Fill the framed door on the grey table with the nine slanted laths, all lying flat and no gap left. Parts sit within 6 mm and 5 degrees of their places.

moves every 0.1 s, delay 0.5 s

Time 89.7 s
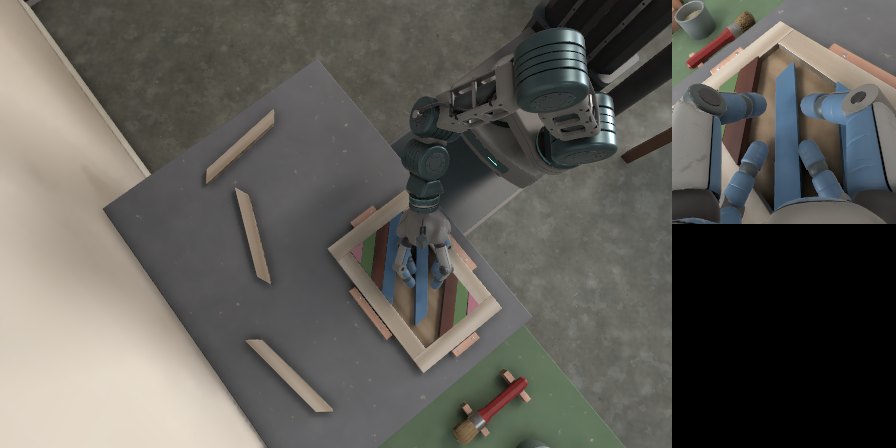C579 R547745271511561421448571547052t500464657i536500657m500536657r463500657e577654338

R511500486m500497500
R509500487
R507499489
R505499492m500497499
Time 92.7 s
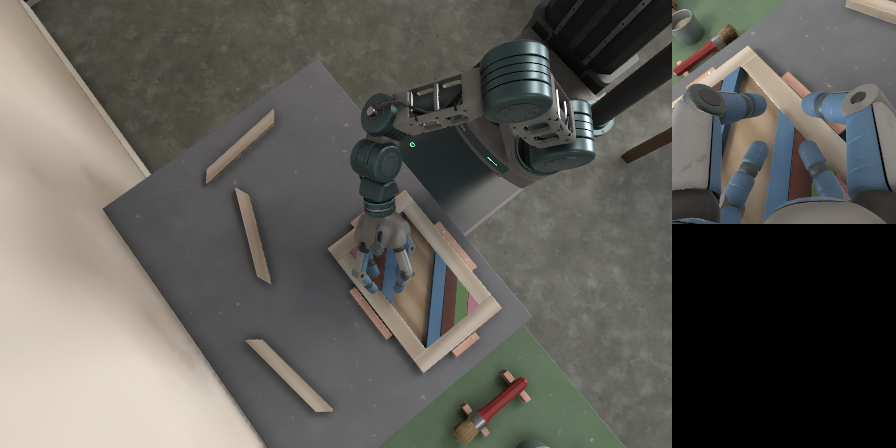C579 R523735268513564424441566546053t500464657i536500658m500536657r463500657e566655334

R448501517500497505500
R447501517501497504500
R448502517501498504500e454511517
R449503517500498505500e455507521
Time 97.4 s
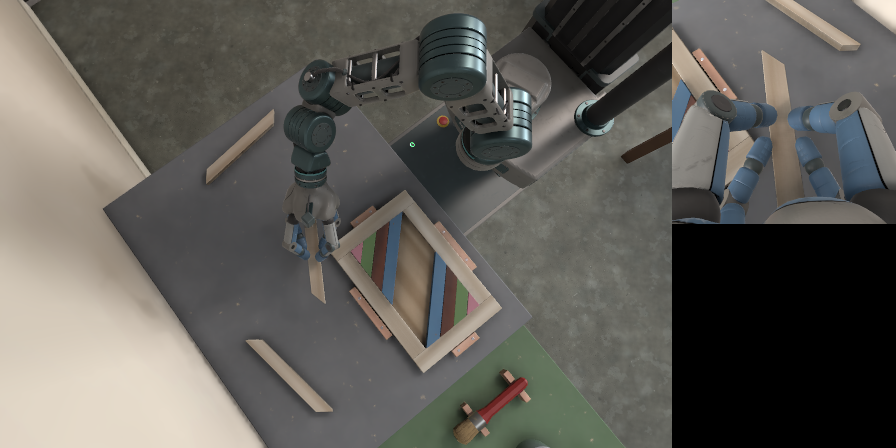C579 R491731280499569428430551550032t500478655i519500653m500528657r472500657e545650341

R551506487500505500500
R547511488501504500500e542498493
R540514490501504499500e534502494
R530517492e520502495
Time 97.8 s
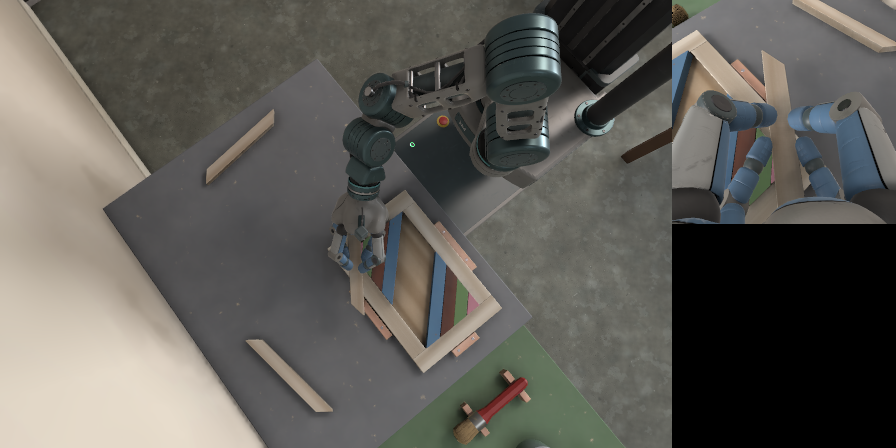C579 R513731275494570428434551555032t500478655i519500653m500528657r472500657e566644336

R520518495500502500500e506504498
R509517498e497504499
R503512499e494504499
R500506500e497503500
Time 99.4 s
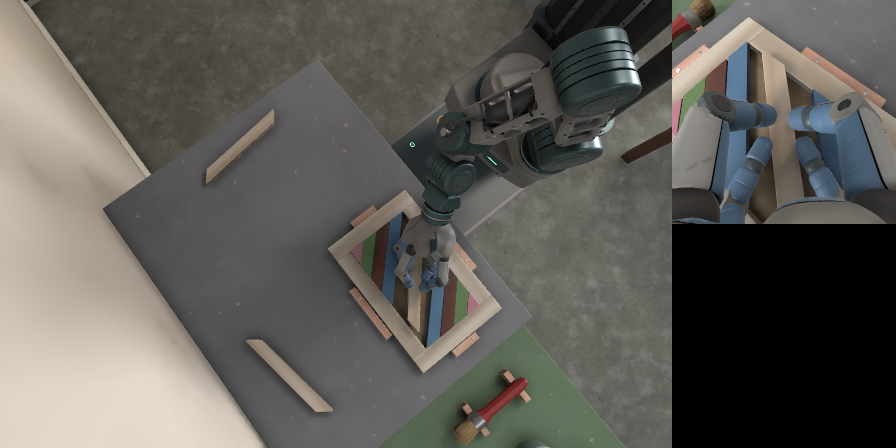C579 R543745267487570430441551562032t500478655i519500653m500528657r472500657e588644331

R498495510497500486500i514500504m500507501r493500501
R497495513496500483500m500507500r493500500
R497495512497500484500m500506500r497500500
R502497504498500489500i502500500m500506501
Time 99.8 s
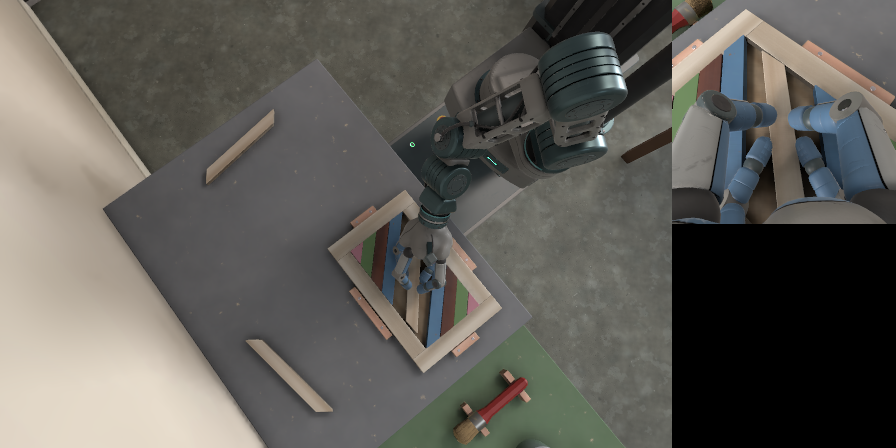C579 R543748266488570430441552562033t500477655i520500653m500529657r471500657e585646331

R508499494m500507501
R511501486m500506501
R512500484m500503501
R510500486m500499500
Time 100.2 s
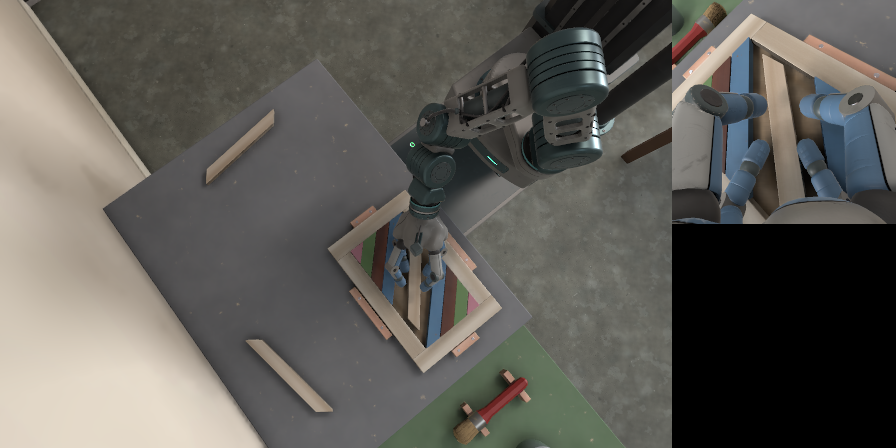C579 R543745270501568427452564560049t500465658i534500658m500532657r464500657e580647333

R508500489m500497500
R506500491m500496500
R504500493m500496500
R503500495m500496500
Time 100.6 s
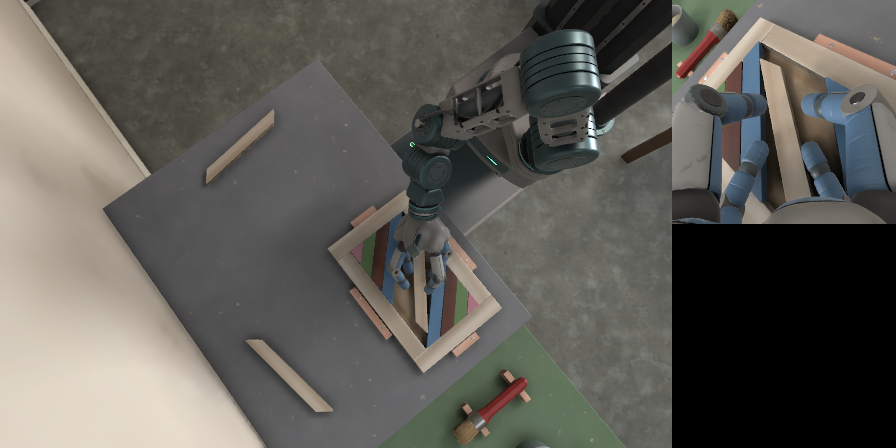C579 R546745267505567426457568559056t500465658i536500658m500539657r464500657e578647333

R501500496m500496499
R500500497m500496499
R499500498
hold
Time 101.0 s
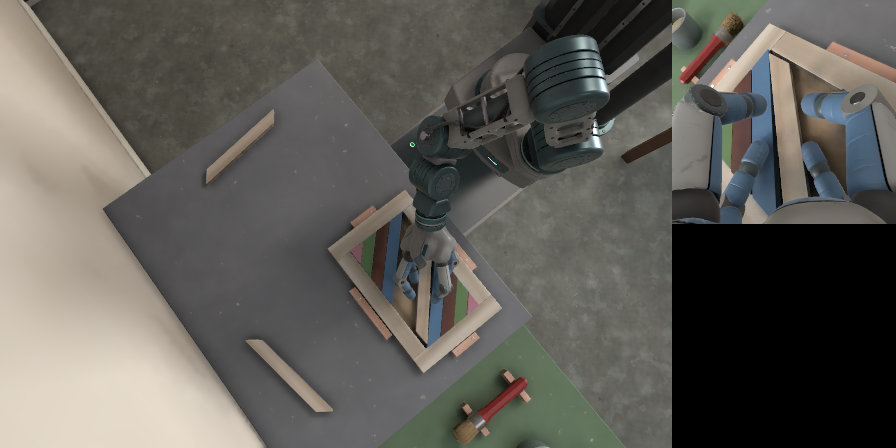C579 R548745263505567426457568559055t500465658i536500658m500538658r464500657e580647330

R500500499
hold
Rr501500500
hold
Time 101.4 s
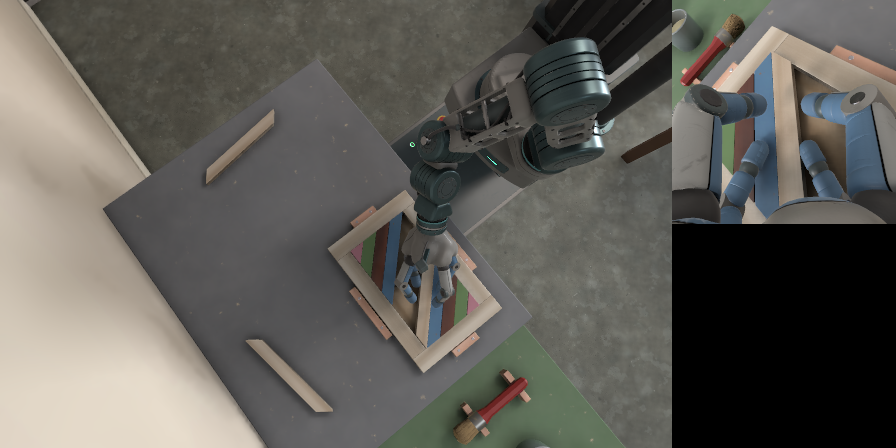C579 R549745261506567426457568559052t500465658i536500658m500536658r464500657e580647330

R499500500m500498499
R498500500
R497495501
R497487502m500501500
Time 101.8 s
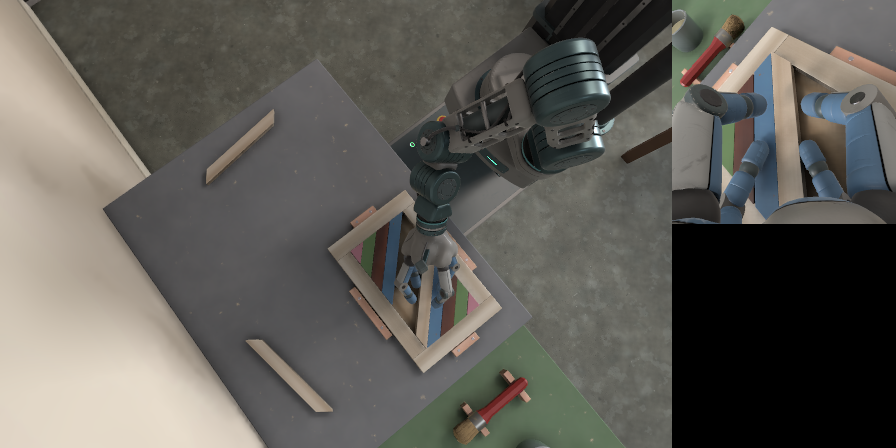C579 R549745261505567426457568559052t500465658i536500658m500536658r464500657e580647329

R491482508500501501500
R480483518500503502500r499500500
R468486528499506503500
R462490534499507503500
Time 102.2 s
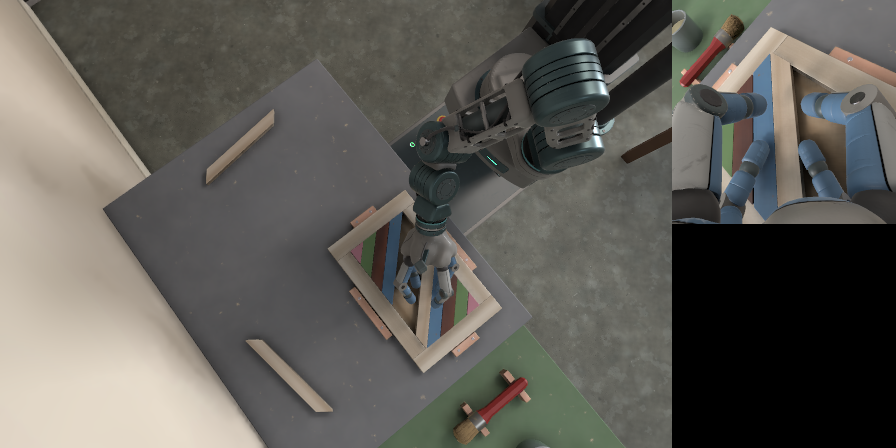C579 R548745261506567426457568559051t500465658i536500658m500535657r465500657e580648329

R460494537500507503500
R459496537500507503500
R459498537499507504500e484504514
R459499538499508504500e483506515
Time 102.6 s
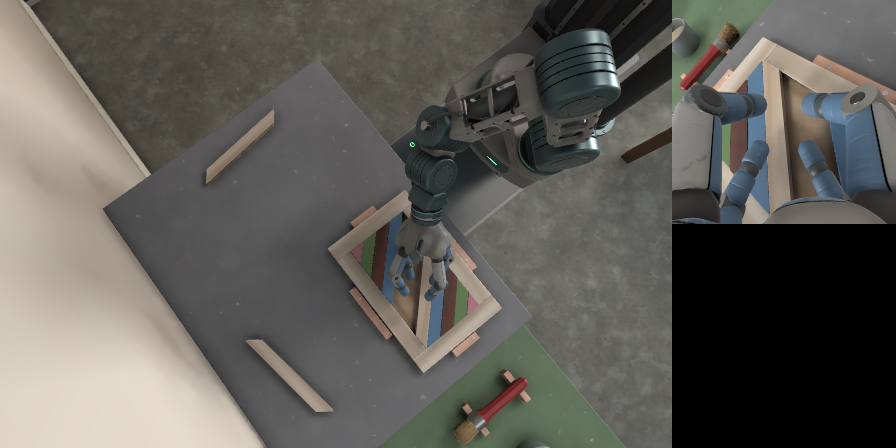C579 R542738266502567426457567560052t500465658i536500658m500535657r464500657e583645332

R459500538500508504500e482506515
R459500537500507504500e480507516
R459500537500507503500
R459500537500508503500
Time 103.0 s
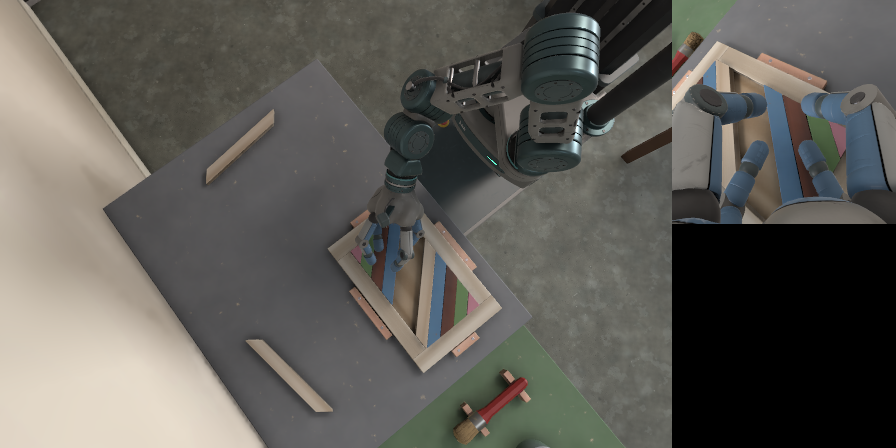C579 R525736281491567426461566564052t500465658i536500658m500535657r464500657e578645337

R459500537501508504500
R459500537501508504500
R459500537500508504500
R459500537500507504500
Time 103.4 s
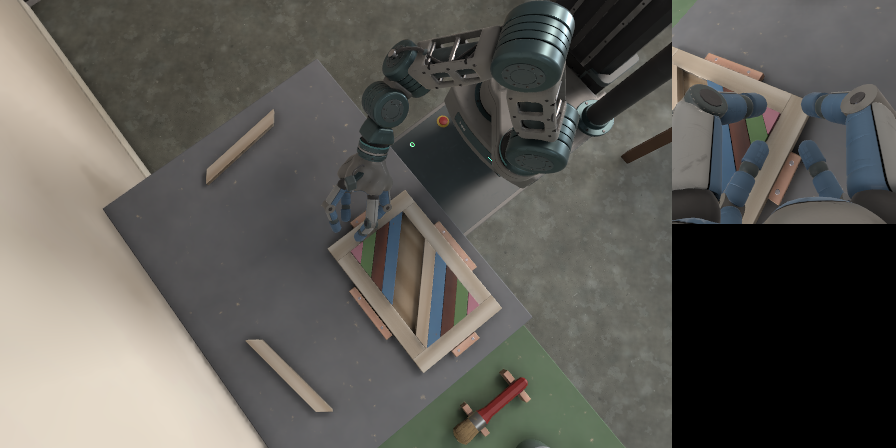C579 R507735297479565427464564568052t500465658i536500658m500535657r464500657e569648343

R459500537501507504500
R459501537501508504500
R459502537501508504500e479515518
R459503537501508504500
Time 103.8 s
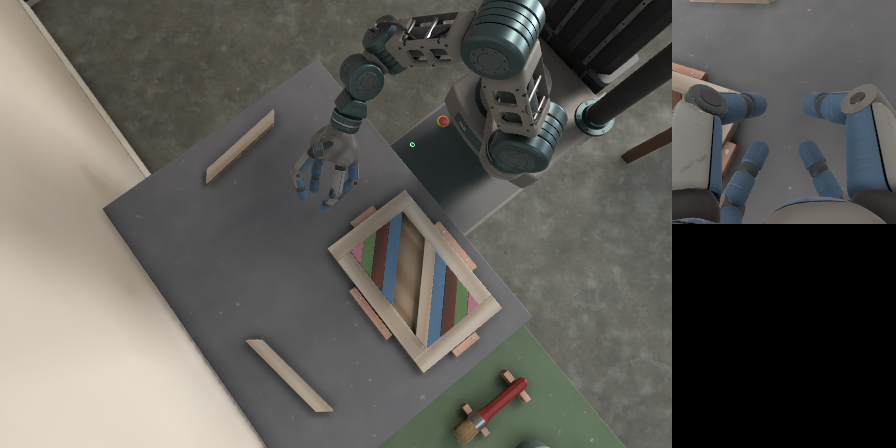C579 R486735315466564431469562572052t500465658i536500658m500535657r464500657e557651352

R461504535501507504500
R463505533501507504500
R468507529501506504500
R475508523501505503500
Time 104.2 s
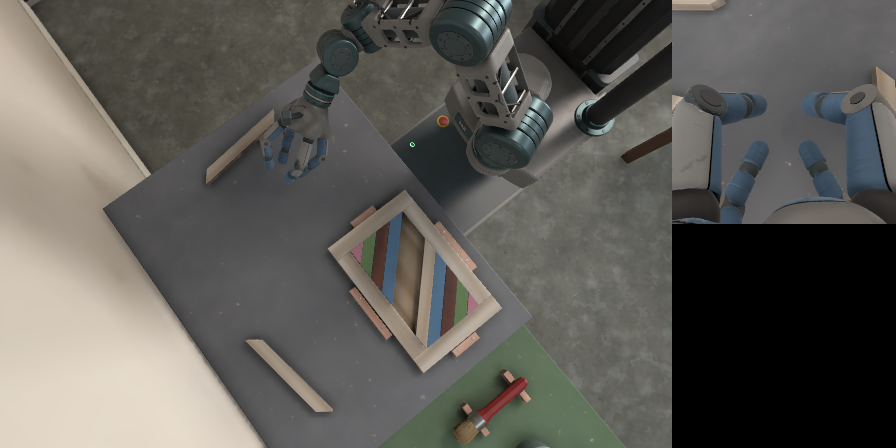C579 R468736331456563436474559576052t500465658i536500658m500535657r464500657e548656360

R482509516500504502500
R490509509
R496507504500501501500
hold
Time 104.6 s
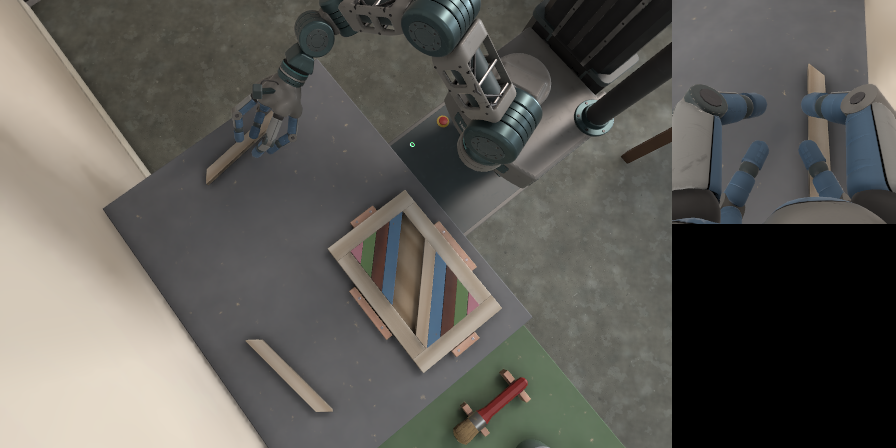C579 R454738343448561440478558579052t500465658i536500658m500535657r464500657e541660365

hold
hold
R501505499
R501510499501500500500
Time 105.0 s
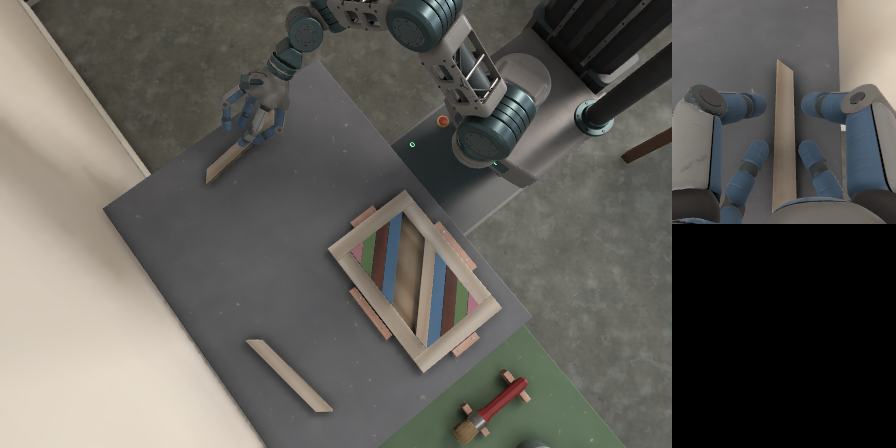C579 R447742349444560443480557580052t500465658i536500658m500535657r464500657e535665370

R500513499
R500513500t500501500i499500500
R500512500t500504499i494500498m500496499r505500499
R500509500t500505500i494500500m500496500r505500500
R500505500t500505500
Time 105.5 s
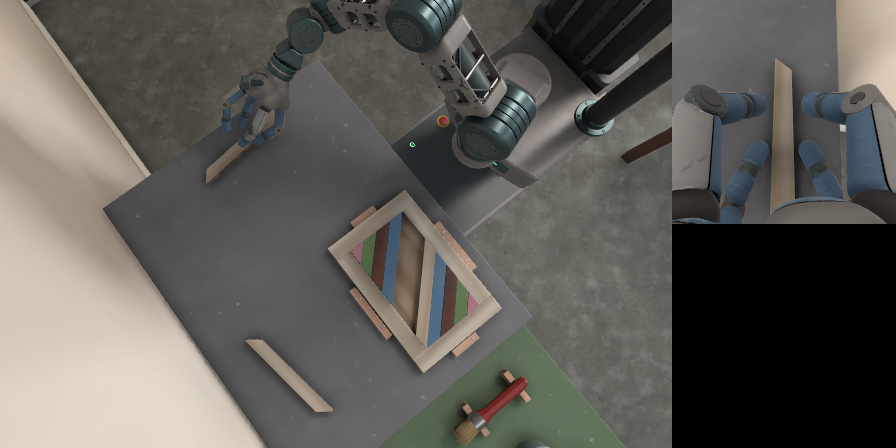C579 R447742349444560443480557580052t500465658i536500658m500535657r464500657e535665370

R500502500t500504501i496500501m500497501r504500501
R500501500t500505500i496500500m500496500r504500500
Rm500496500r505500500
Rt500502499m500499499r501500499
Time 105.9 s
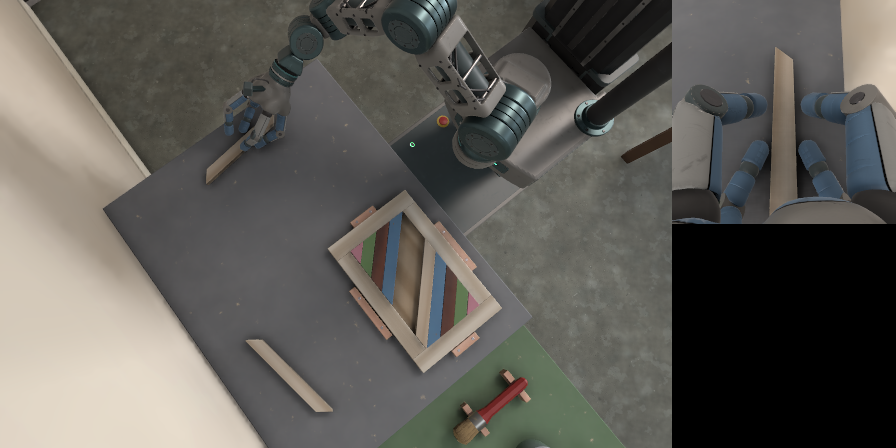C579 R447748349444560443480556580051t500466658i535500658m500535657r464500657e533667371

Rt500503498i495500498m500495498r506500498
Rt500506497i491500496m500491496r510500496
Rt500507497i489500495m500488495r513500495
Rm500489496
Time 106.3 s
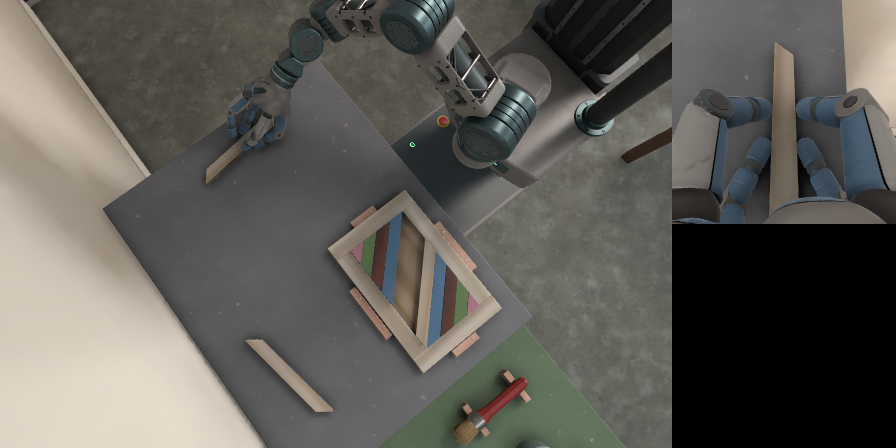C579 R447749349444561444480556580041t500471658i529500658m500531657r469500658e533668371

Ri495500498
R500495500
R500487500
R504477497
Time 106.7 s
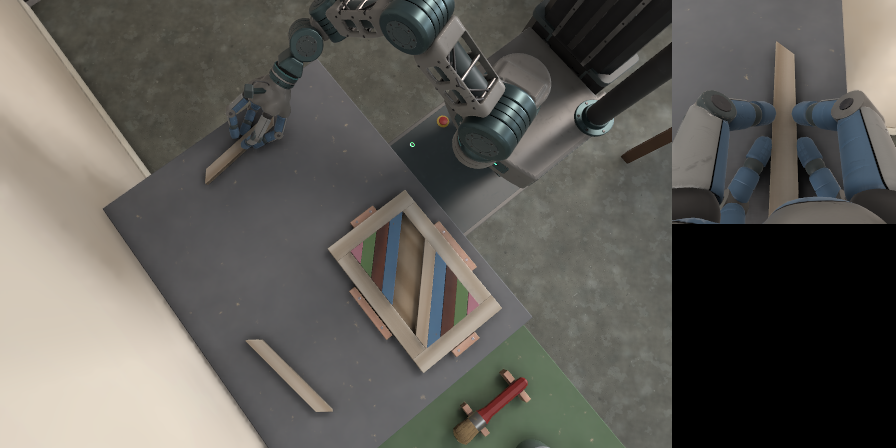C579 R447749349444561444480556580033t500477655i522500655m500529657r472500657e533668371

R510468493500498500500e516483490
R520466485500496500500e522482486
R531472477500493499500
R539481470500491499500
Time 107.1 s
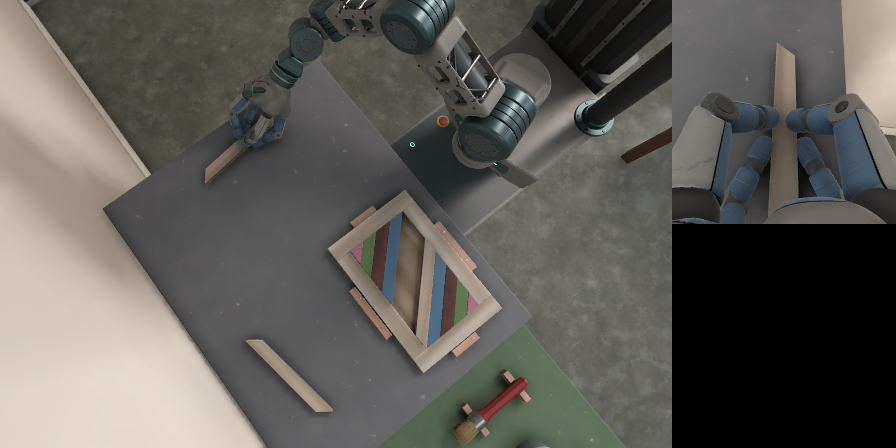C579 R447748349444561444480556580029t500481654i516500653m500529656r472500657e533668371

R542488467501490500500
R543493467501490500500
R544497467500490499500
R543499467500490499500
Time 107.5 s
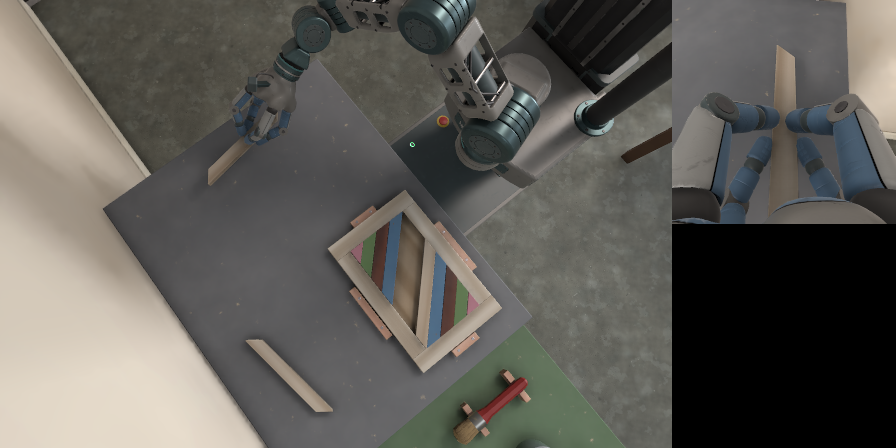C579 R453735345446561442477556580029t500481654i516500652m500529656r472500657e539661367

R543500467500490499500
R544500466501490499500
R544500467501490499500e527494484
R543500467500490499500
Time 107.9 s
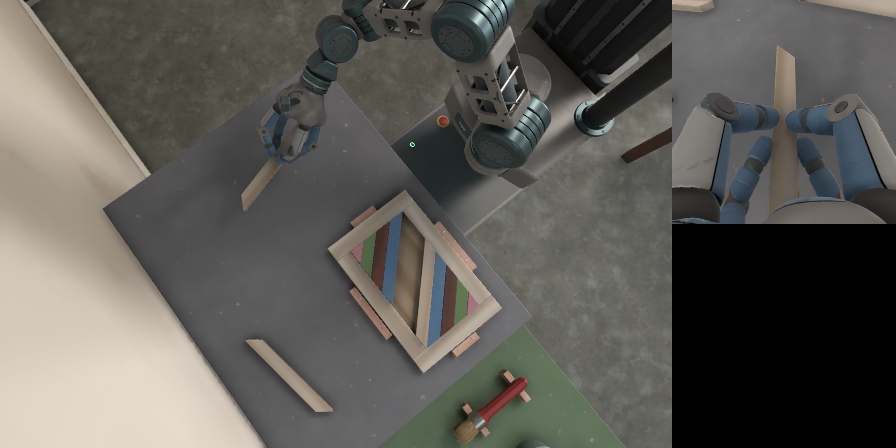C579 R474731329456562435465555576029t500481654i516500652m500529656r472500657e553653358

R543500467500490499500
R542500467501491499500
R544501467501490500500
R544501467500490500500
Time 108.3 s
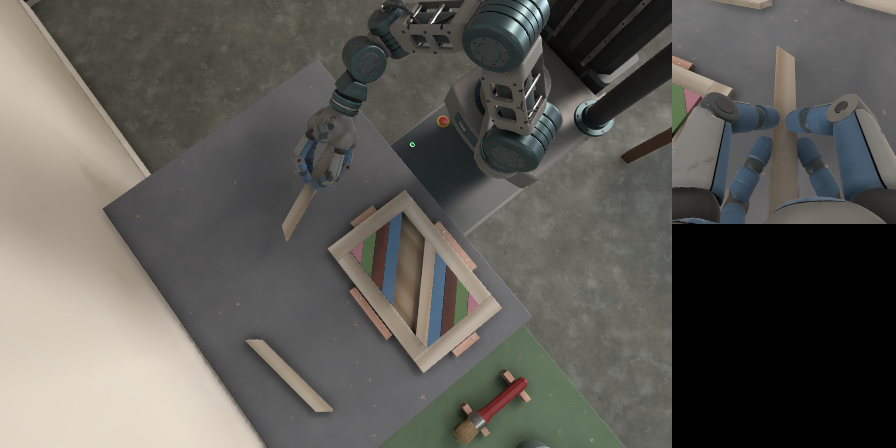C579 R493731315466563430455555571029t500481654i516500652m500529656r472500657e564649351

R543503467500490499500
R541505468501491499500
R539507470501491499500
R534509475500492500500
